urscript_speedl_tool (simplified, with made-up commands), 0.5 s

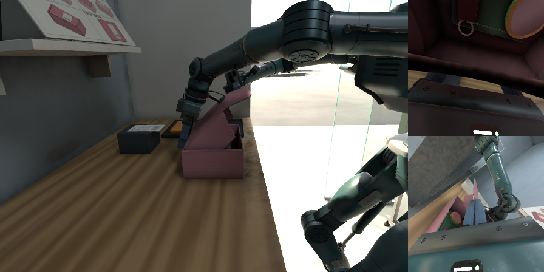R 103 102 752, -9 0 -100, -39 -92 3, 2. L -70 232 685, -31 95 3, -9 0 -100, 100. Base. Camera 303, -2 32 95, 100 5 0

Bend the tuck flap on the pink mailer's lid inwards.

right: speedl(in_tool([-0.016, -0.049, 0.001, 0.00, 0.00, -1.12]), a=5)
right: rq_move(255)
left: speedl(in_tool([0.000, 0.000, 0.000, 0.00, 0.00, 0.00]), a=5)
left: rq_move(23)
set_base([0.000, 0.000, 0.000])
